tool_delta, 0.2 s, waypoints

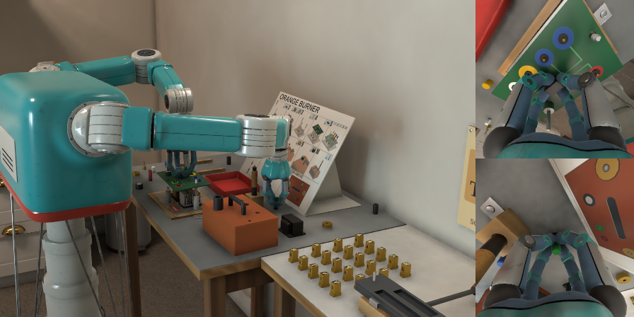R 109 612 1562, 0 100 1, 59 0 -81, 5, tips 0 -8 122, 10 0 122, 0 11 123, -9 0 122. L -157 547 1605, 2 100 0, 43 0 -90, 17, tips 0 13 122, 10 0 123, 0 -18 122, -11 0 123. Base. Camera 638, 0 30 95, 100 0 0

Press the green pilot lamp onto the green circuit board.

R500500500500500500495t500523483i466501469m500464468r533501472 L499500505500500500485t499474481i466498472m497537470r532498476 B500500500
